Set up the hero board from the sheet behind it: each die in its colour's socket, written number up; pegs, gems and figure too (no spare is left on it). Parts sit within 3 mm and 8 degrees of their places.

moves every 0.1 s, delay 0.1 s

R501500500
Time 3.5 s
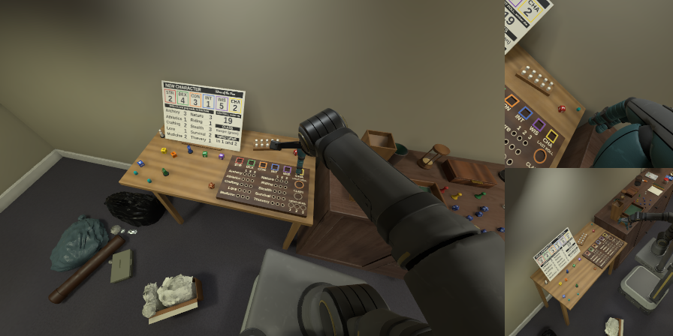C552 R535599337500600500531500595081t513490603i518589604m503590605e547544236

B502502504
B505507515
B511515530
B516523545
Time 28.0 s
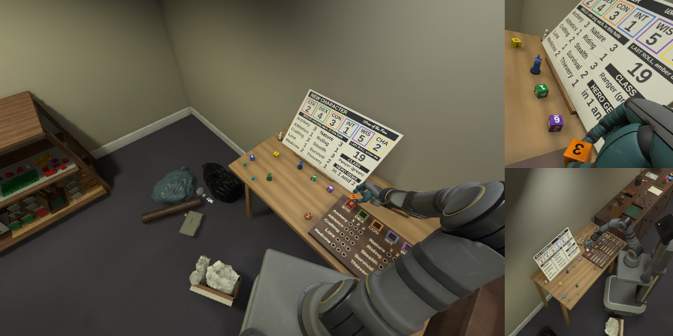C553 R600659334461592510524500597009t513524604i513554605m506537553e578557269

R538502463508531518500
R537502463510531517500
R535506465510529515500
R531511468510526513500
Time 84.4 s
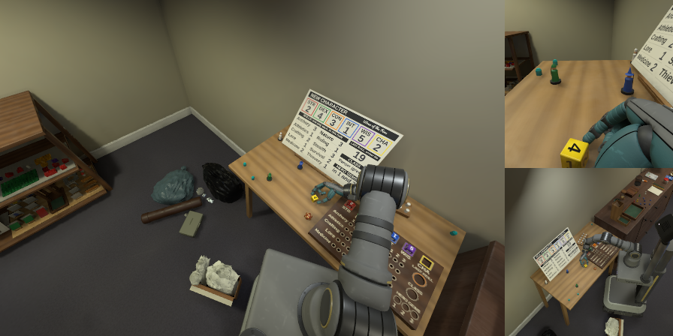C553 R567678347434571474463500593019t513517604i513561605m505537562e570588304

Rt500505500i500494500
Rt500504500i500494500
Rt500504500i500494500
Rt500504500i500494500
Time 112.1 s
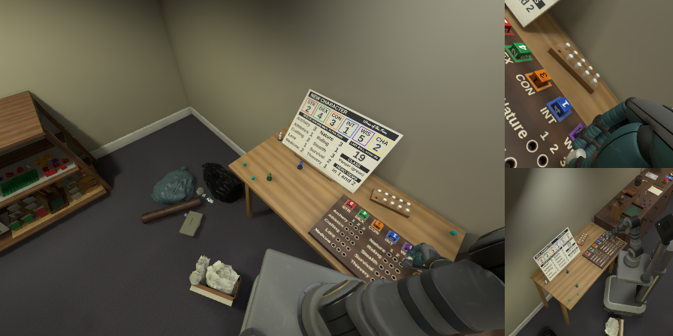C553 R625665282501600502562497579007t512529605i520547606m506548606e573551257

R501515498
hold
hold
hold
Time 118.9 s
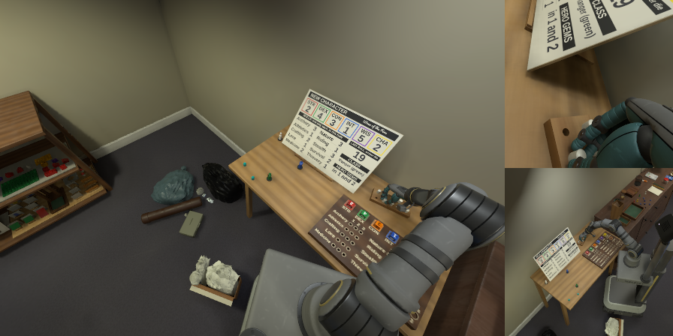C553 R636674343500600500496500600007t512529604i520547605m505548605e590577284

R500491500i499496499
R500481499t501505499
R499471499500499500500
R492465493501496500500
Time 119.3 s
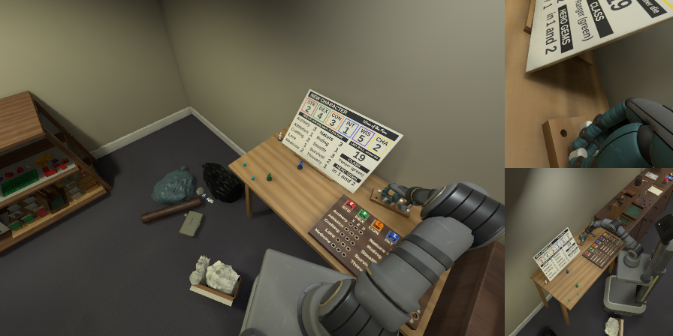C553 R636671342500600500496500600007t513529604i520547606m505549605e588575283

R482464483501490500500
R468472470501482500500
R456482458502475501500
R446492450502470501500e488473472
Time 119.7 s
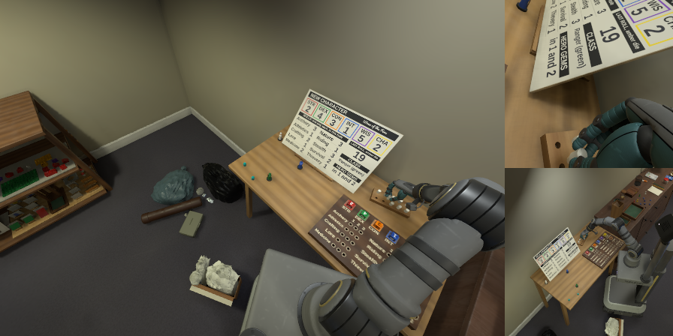C553 R630660336500600501484499599007t513529605i520547606m505549605e583565277

R442498445502467502500
R441500446502467502500
R445503448502468502500
R454510457502473502500
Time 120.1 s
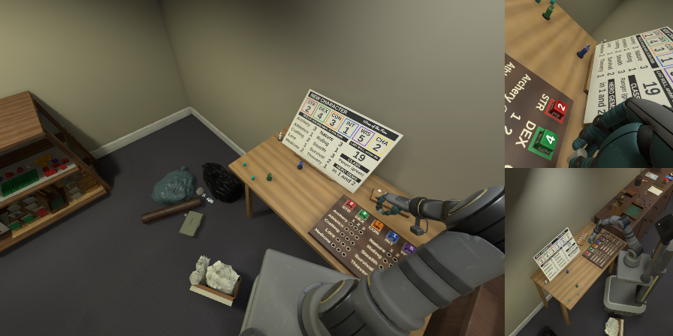C553 R612659320499600504451496587007t513529605i520547606m505549605e579558269

R467519469501480502500
R479525482500488502500
R490525491
R496519496
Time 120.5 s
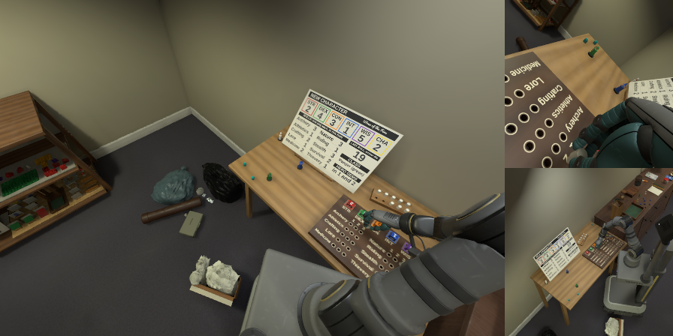C553 R601665310496600505434494575007t513529605i520547606m505549605e581558269

hold
hold
hold
hold
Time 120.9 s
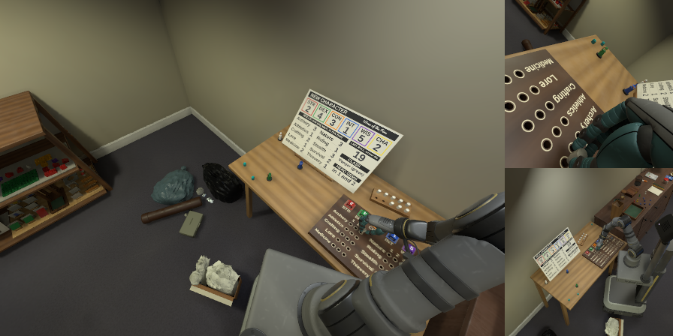C553 R601669309496600504433494574007t513529605i520547606m505549605e582560270

R499501502496500497500
R499502503492500494500
R499502503491500494500
R499502501
R499503500
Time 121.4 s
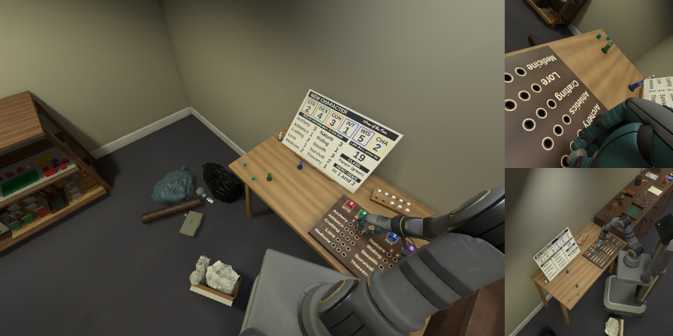C553 R600669309501600497433503574007t513529605i520547606m505549605e580559271

R500504500
R500505500
R500506500
hold
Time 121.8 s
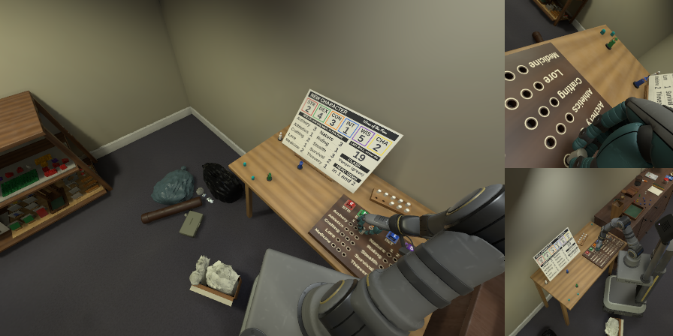C553 R600671309501600496433504574007t513529605i520547606m505549605e580559272

hold
hold
hold
R500502500t500503499i500498499m500499499
R500505501t501500500i500499500m500499500
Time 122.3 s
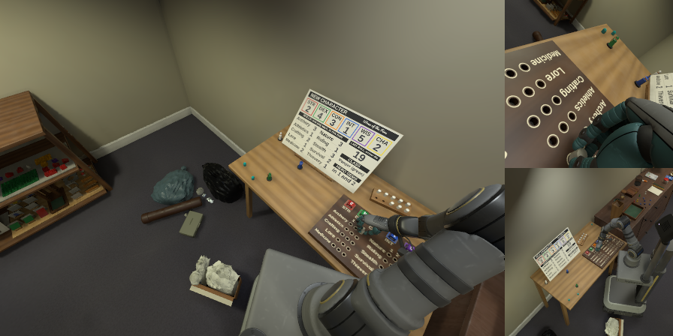C553 R600672309501600496433504574007t513529605i520547606m505549605e581560272

Rt500499500i500501500m500501500
Rt500498500i500502500m500502500
R501501500t500498500i500503500m500503500
Rt500497500i500503500m500504500
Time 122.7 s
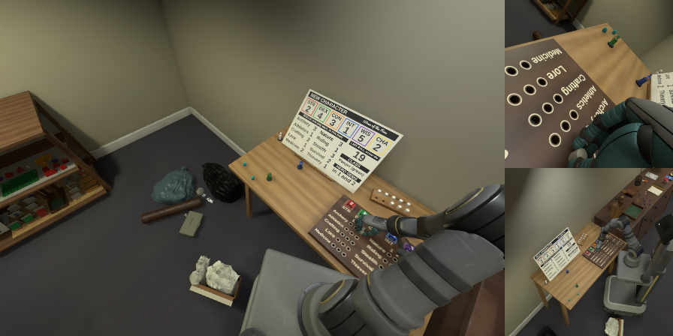C553 R600673309501600496433504574010t513527605i520549606m505550605e581560273

Rt500496500i500507500m500505500
Rt500497500i500505500m500503500
hold
R500498500
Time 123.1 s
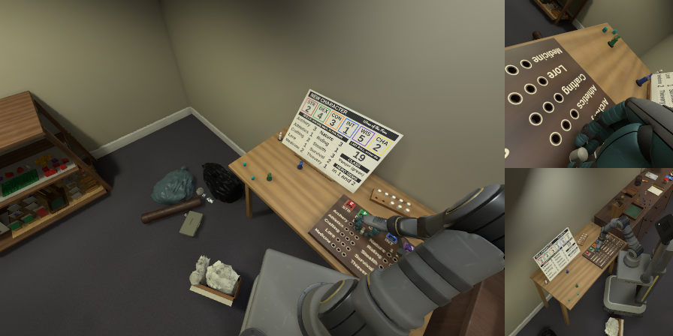C553 R600673309501600496433504574019t512524605i520555606m505555605e581561273

R500490500
R501480501
R504470503500502500500
R510464507500505500500
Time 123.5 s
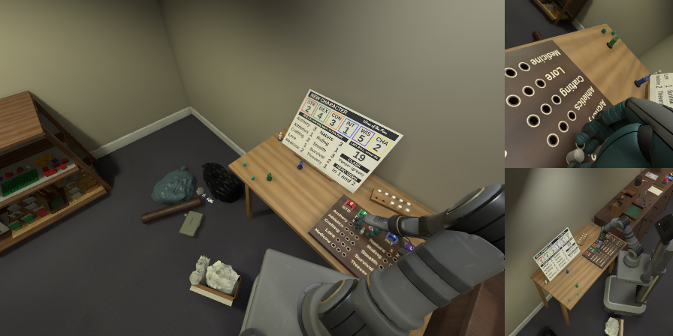C553 R601669309502600496433504574019t512523605i520555606m505555605e579558271

R525469518501512500500
R541477529501519500500e506504501
R555488538502526501500
R562495543502529501500
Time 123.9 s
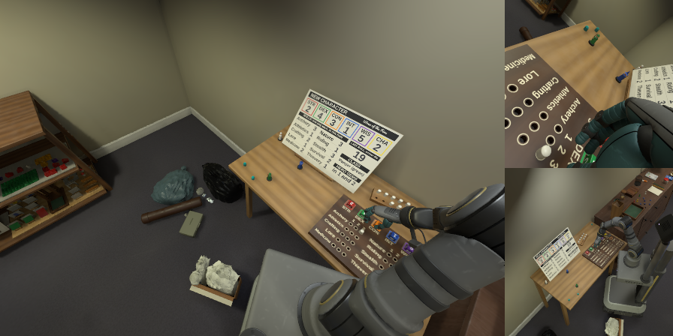C553 R609660315501600496444504583019t512523605i520555606m505555605e579558271

R564499545502531500500
R563501545502530499500
R559503541502528499500
R552507536502525499500
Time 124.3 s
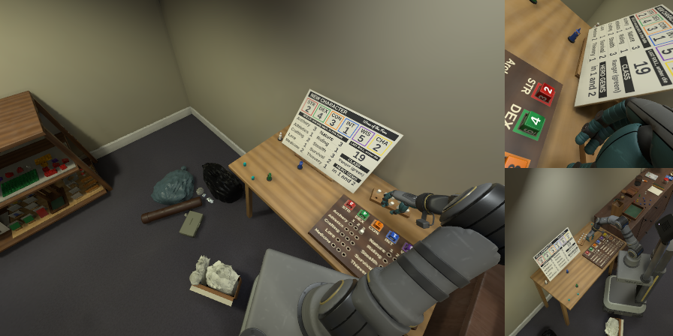C553 R629659329499600498474502597019t512523605i520555606m505555605e585566277

R539516527502519499500
R526524518502513499500
R513526510501507499500
R506522504
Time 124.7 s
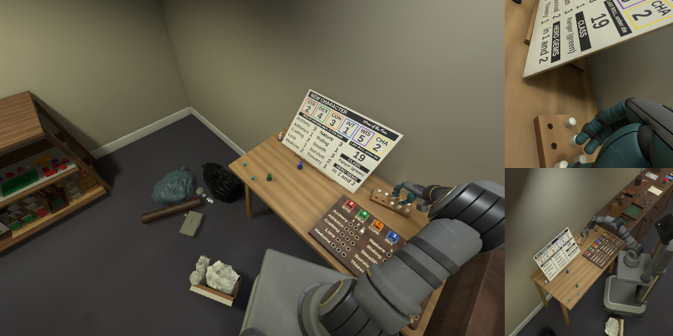C553 R641664338499600500495500600019t512523605i520555606m505555605e590575281

R501513501
R500506500
hold
hold
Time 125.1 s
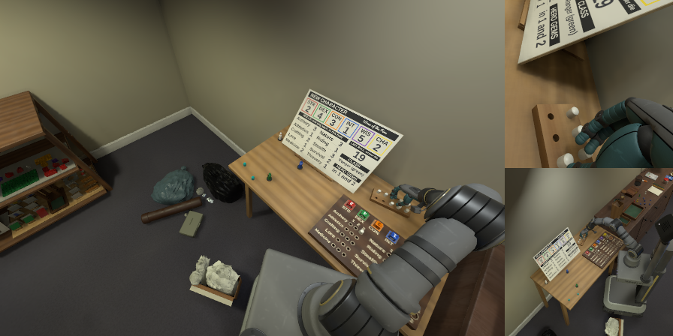C553 R642669339500600500496500600019t512523605i520555606m505555605e591577282

hold
R500506500
R500511500
R500515500
R500514500
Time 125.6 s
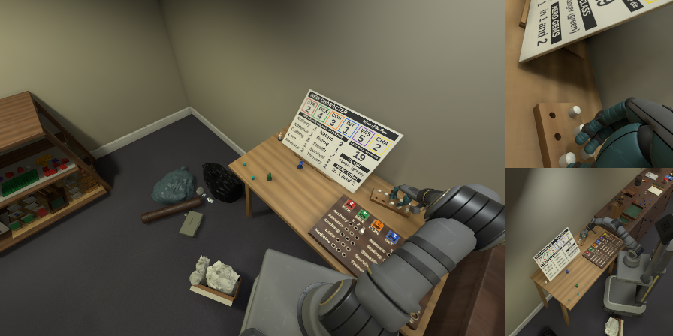C553 R642670339500600500496500600019t512523605i520555606m505555605e591577282

R499510500
hold
hold
hold
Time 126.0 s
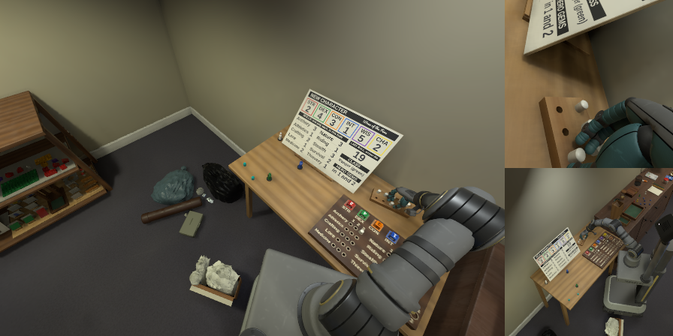C553 R642674339500600500496500600019t512523605i520555606m505555605e592579283

R500500500
hold
Rt500506500i500493500m500496501
hold
Rt500506500i500493499m500495500
Rt500506499i500492499m500494499
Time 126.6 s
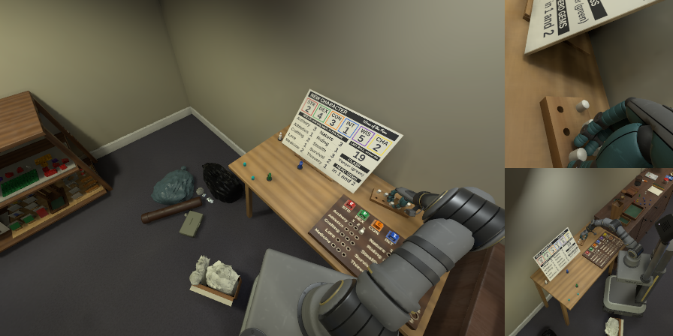C553 R642674339500600500496500600010t512528605i520550606m505552606e592579283

Rt500502500m500494500
Rt501503499i499499499m500499499
Rt501507498i498499499m500498498
hold
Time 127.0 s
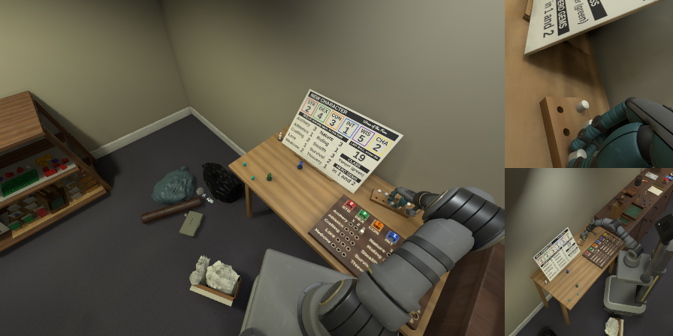C553 R642674339500600500496500600007t513528605i521546605m506549606e592579283

R500497500
R500491500t500505498
R500481500t500504499m500498499e497489495
R500472499
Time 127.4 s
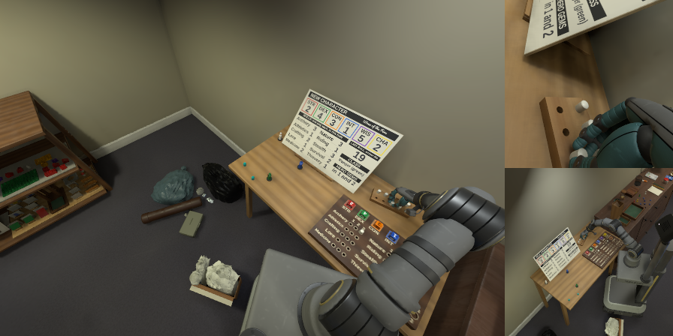C553 R642673339500600500496500600007t513530604i520548606m506550605e591578282

R496465491500497500500
R489465479500492500500i500498499
R480471462500486500500
R471482447501480500500
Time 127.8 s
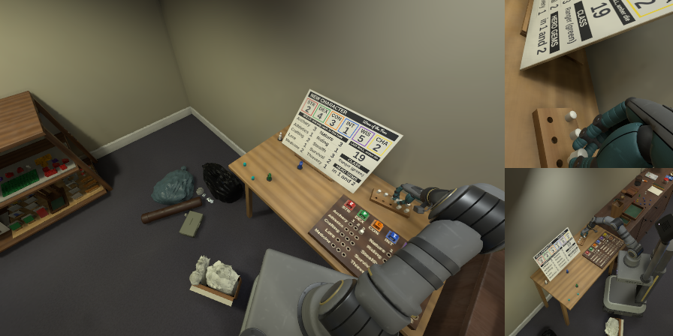C553 R641664336500600500494500600007t513529605i520547606m506550605e589573280

R465492436501476501500t500505498
R462497430501474501500t500506498
R461499428500473501500i499497499
R460500427500472501500e491482473
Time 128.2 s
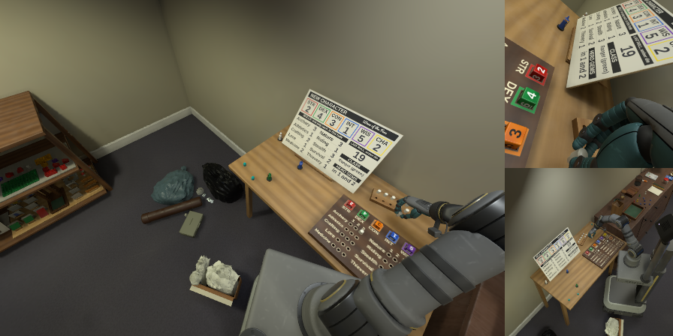C553 R630659315500600501467499594007t513530604i520548605m506550605e585561269

R462501430500473501500m499497499
R464504435500475502500
R471510446500480501500
R478520461500485501500
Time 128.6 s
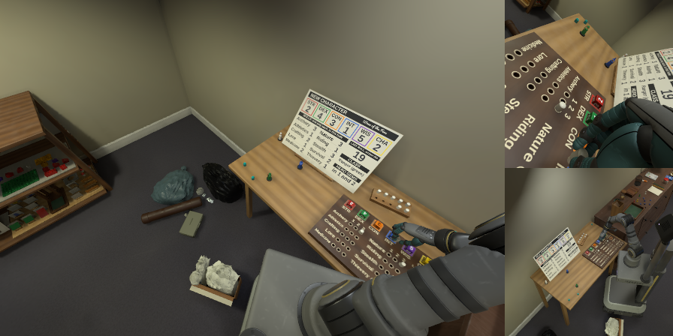C553 R618660293500600502442498581006t512530604i520547605m505550605e582557262

R487525476500491501500
R494525489t500504499i500498499
R498518496m500498499
R500510499499499500500
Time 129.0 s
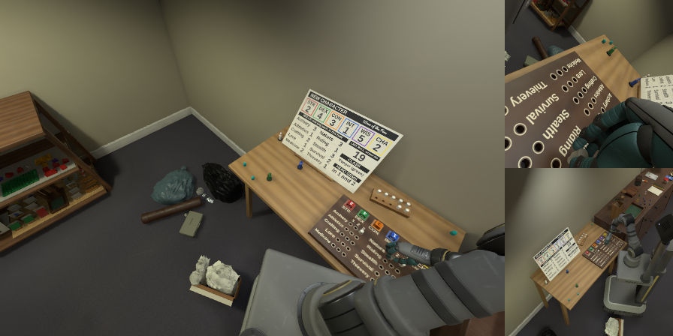C553 R613666285499600502434497575006t512530604i520547605m505550605e585559262

R500504500
hold
R500500501500500500500
hold
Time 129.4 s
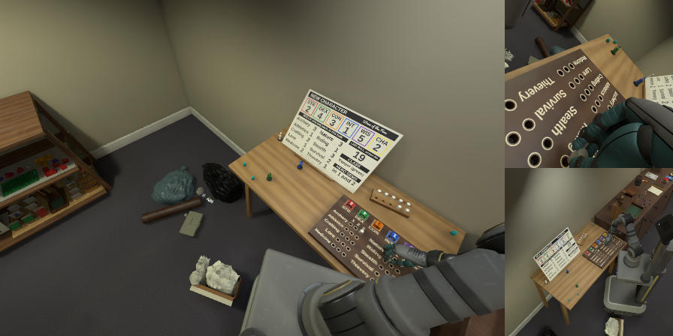C553 R613669285498600502433498574007t512530604i520547605m505550605e587561262

hold
R499500500498500498500
R499501500496500497500
hold
R499502500498500498500
R500503500
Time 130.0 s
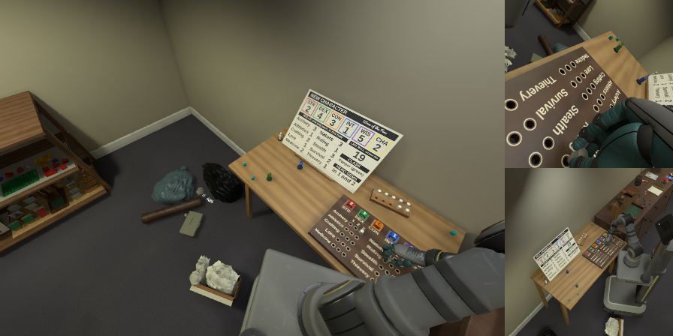C553 R613669285501600498433502574007t512530604i520547605m505550605e585560263

R500504500
R500505501
R500506501
hold
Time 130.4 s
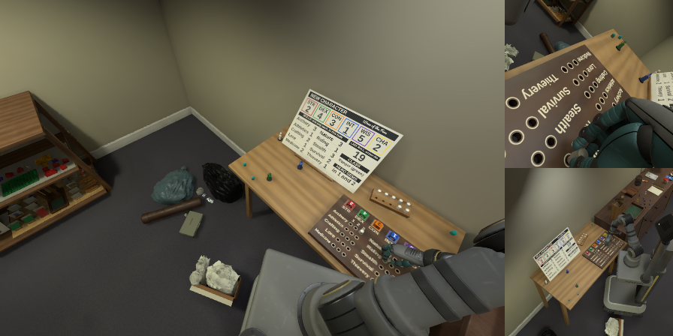C553 R613671284502600498433502574007t512530604i520547605m505550605e586560263

hold
hold
R500500500
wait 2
R500503500t500502500i500499500m500499500
R500505500t499500500i500499500m500499500
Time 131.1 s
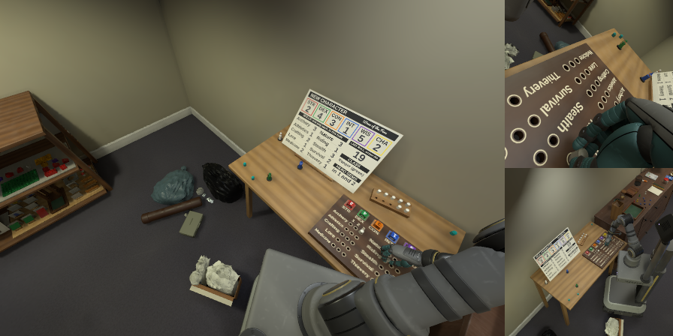C553 R613672284502600498433502574007t512530604i520547605m505550605e587561263

Rt500499500i500501500m500501500
Rt500498500i500502500m500502500
Rt500498500i500503500m500503500
Rt500497500i500504500m500503500
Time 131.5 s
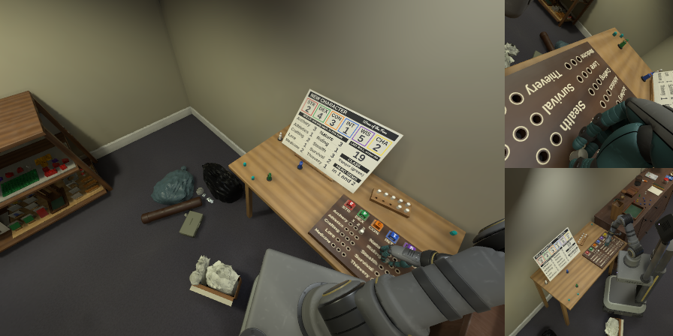C553 R613673284502600498433502574010t512528605i521549605m505551605e587561264

Rt500496500i500505500m500503500
Rt501497500i500505500
hold
R500498501
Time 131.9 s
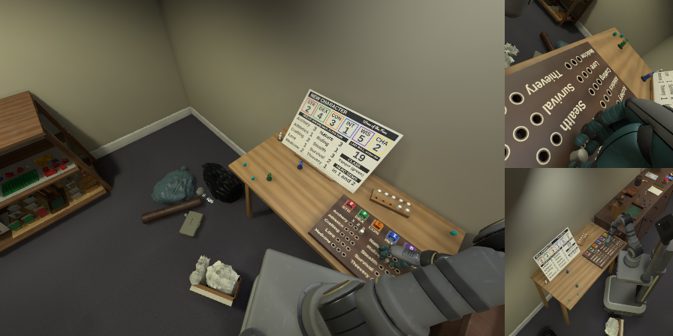C553 R613673284502600498433502574018t512524605i520554605m505555605e587561264

R500490501
R501479502
R505467507500501500500
R512462516500503500500
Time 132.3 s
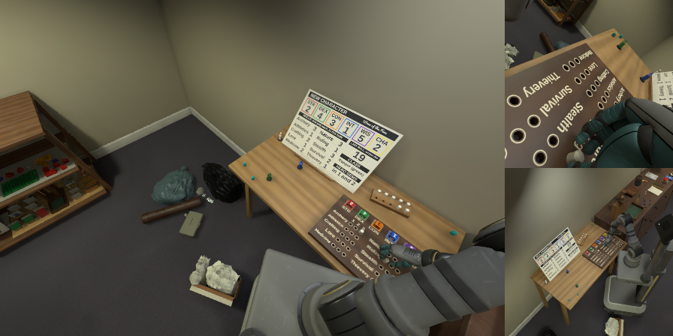C553 R613669285502600498433503574019t513524605i521555605m505555605e584559263

R524469534500507500500
R536480551500510501500e507509511
R544491564501513501500
R549497570501514501500
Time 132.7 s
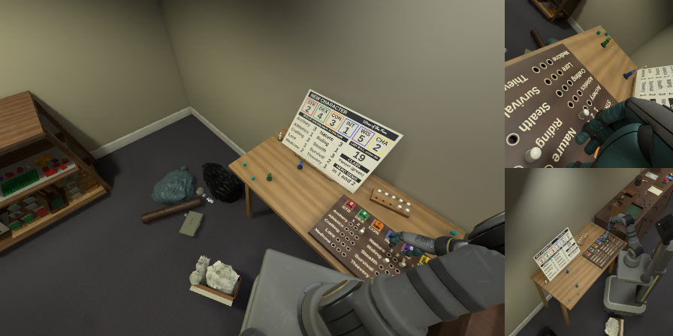C553 R621660296501600498439502579019t513524605i521555605m505555605e585560266

R550499572502514500500
R550501572501514500500
R547502568502514500500
R543506562502513500500
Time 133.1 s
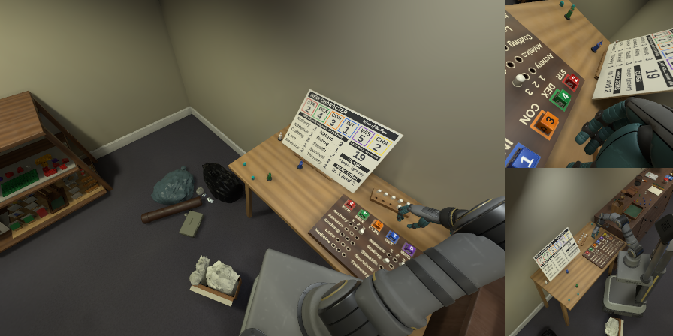C553 R635659315500600498450501587019t513524605i521555605m505555605e590568273

R533514549502510499500
R524523534501507499500
R513526519
R507524508
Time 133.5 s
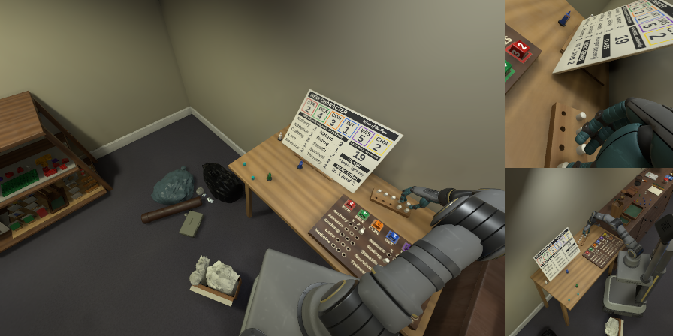C553 R646662333499600499461500592019t513524605i521555605m505555605e596582280

R502516503
hold
R500503500
hold
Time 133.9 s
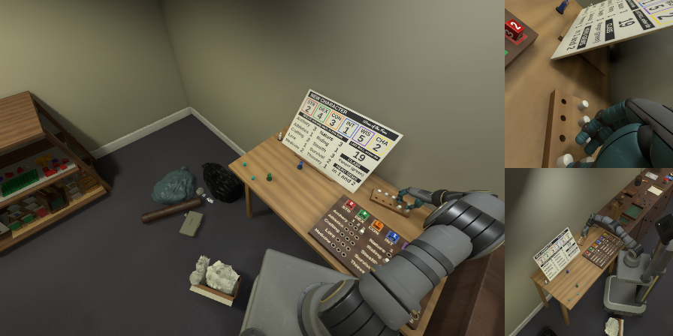C553 R648669335500600500462500593019t513524605i521555605m505555605e598588281

hold
hold
R500505500
R500510499
R500514499
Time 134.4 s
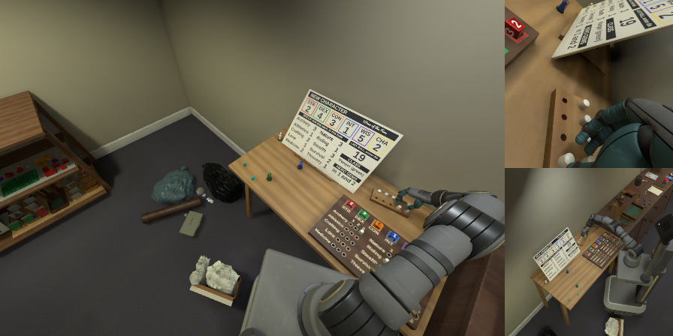C553 R648670335500600500462500593019t513524605i521555605m505555605e598589281

R500514499
R500510500
hold
hold
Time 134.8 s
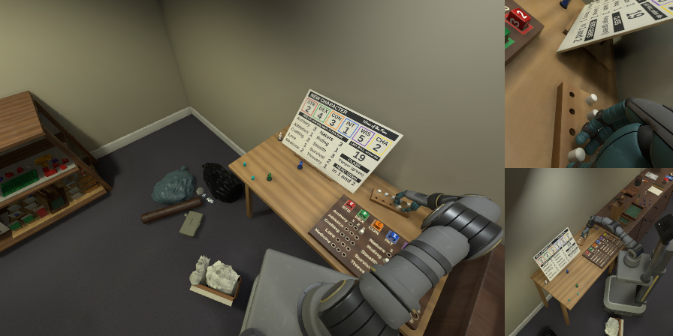C553 R648674335500600500462500593019t513524605i521555605m505555605e599591281

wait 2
Rt500506500i499495500m500495500
hold
Rt500506500i500495500m500495500
Rt500506500i500495500m500494500
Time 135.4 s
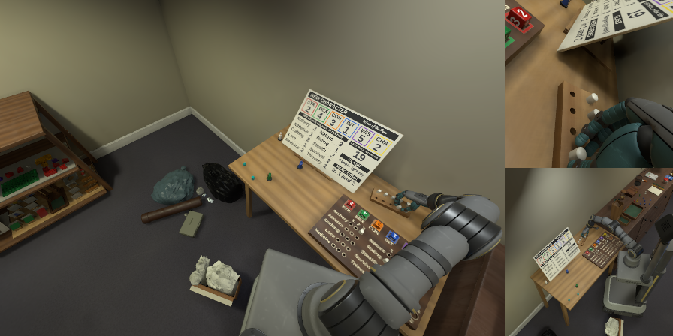C553 R648674335500600500462500593012t513527605i520552605m505551606e599591282

Rt500502500i500495500m501495500
Rt500502499i500499500m500499499
Rt501507497i499498499m500498498
Rt501508497i499499499
